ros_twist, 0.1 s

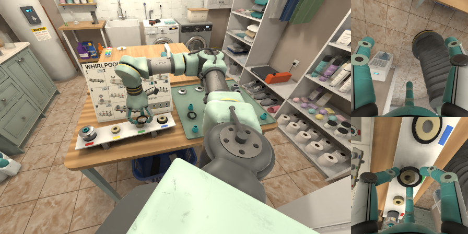R 427 -374 101, 0 0 -100, -60 80 0, 47, tips 0 -31 146, 28 16 146, -28 16 146. L 484 88 261, 0 0 -100, 0 -100 0, 142, tips 0 82 147, 71 -41 147, -71 -41 147. Base. Head -59 45. Camera 68 -71 557, 36 -61 -71, -86 -51 0

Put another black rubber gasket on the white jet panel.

right_twist: {linear: {x: 0.004, y: 0.003, z: 0.000}, angular: {x: 0.00, y: 0.00, z: 0.00}}
right_gripper: {position: 0.032}
right_thumb: {thumb_x: 0.000, thumb_y: 0.000, thumb_z: 0.000}
right_index: {index_x: 0.000, index_y: 0.000, index_z: 0.000}
right_middle: {middle_x: 0.000, middle_y: 0.000, middle_z: 0.000}
left_twist: {linear: {x: 0.000, y: 0.000, z: 0.000}, angular: {x: 0.00, y: 0.00, z: 0.00}}
left_gripper: {position: 0.142}
left_thumb: {thumb_x: 0.000, thumb_y: 0.000, thumb_z: 0.000}
left_index: {index_x: 0.000, index_y: 0.000, index_z: 0.000}
left_middle: {middle_x: 0.000, middle_y: 0.000, middle_z: 0.000}
cmd_vel: {linear: {x: 0.000, y: 0.000}, angular: {z: 0.00}}
head: {pan: 0.00, tilt: 0.00}
